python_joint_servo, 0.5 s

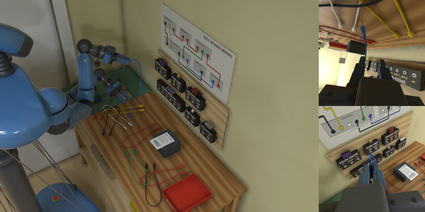R joints -34 50 112 -71 -110 19, 586 -109 448, 66 -62 -42, -69 -73 0, 10. L joints -6 28 81 57 -87 114, 620 -33 110, 13 -86 -50, 99 15 0, 30. Torso joints 593. Base. Camera -345 -1181 1437, 54 49 -68, 67 -74 0
right.servo_j([-0.601, 0.874, 1.951, -1.233, -1.923, 0.329])
right.gripper.move(0.010)
left.servo_j([-0.112, 0.485, 1.414, 0.996, -1.518, 1.985])
left.gripper.move(0.030)
torso.move(0.593)
base.move(0.000, 0.000, 0.000)

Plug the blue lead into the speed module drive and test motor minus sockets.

right.servo_j([-0.601, 0.874, 1.952, -1.234, -1.922, 0.329])
right.gripper.move(0.000)
left.servo_j([-0.017, 0.666, 1.062, 1.050, -1.793, 1.628])
left.gripper.move(0.038)
